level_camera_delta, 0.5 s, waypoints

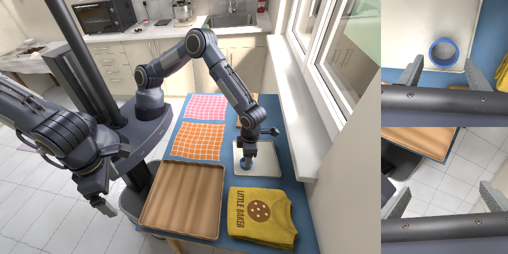R -266 437 241, 0 100 0, 27 0 -96, 110. L 156 647 473, -1 100 0, -12 0 -99, 65. Base. Camera 716, -9 68 73, 99 12 0

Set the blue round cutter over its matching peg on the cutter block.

R500500500 L502538502500501500511 B500500500
